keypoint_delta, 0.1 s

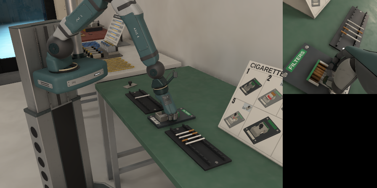R 96 569 1089, 4 85 53, 31 50 -81, 0, tips 18 36 106, 19 53 108, 7 44 68. Base. Camera 590, -2 38 92, 100 6 0

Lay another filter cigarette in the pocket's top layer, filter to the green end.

R500500500500500500500500500m500500500
